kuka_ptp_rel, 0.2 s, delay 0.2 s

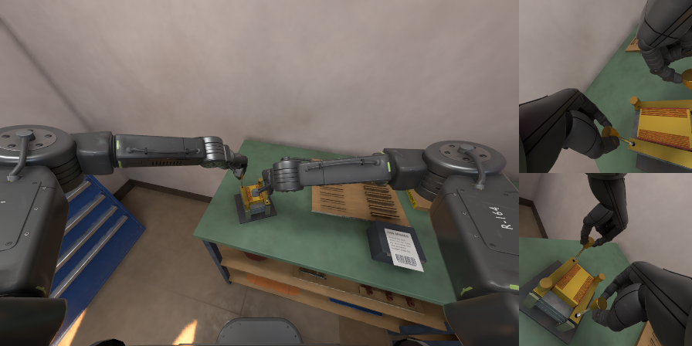R joints 89 31 -104 115 43 -68 82, 504 -30 1000, 4 -1 -100, 96 26 4, 6, tips 13 26 104, 13 52 105, 6 38 54, -9 36 48, -18 34 44. L joints 97 33 -114 99 60 -41 53, 576 67 1000, 3 0 -100, -87 50 -3, 5, tips 13 -26 104, 13 -50 105, 6 -38 53, -8 -36 47, -19 -35 42. Torso joints 793. Base. Head 0 46. Camera 136 0 1465, 69 0 -72, 0 -100 0

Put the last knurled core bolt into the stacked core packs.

R: PTP_REL {A1 -0.45, A2 -0.12, A3 -0.16, A4 -0.04, A5 -0.59, A6 0.02, A7 0.30}
R: GRIP(0.0)
L: PTP_REL {A1 -0.41, A2 -0.15, A3 0.00, A4 -0.26, A5 -0.41, A6 0.15, A7 0.17}
L: GRIP(0.0)
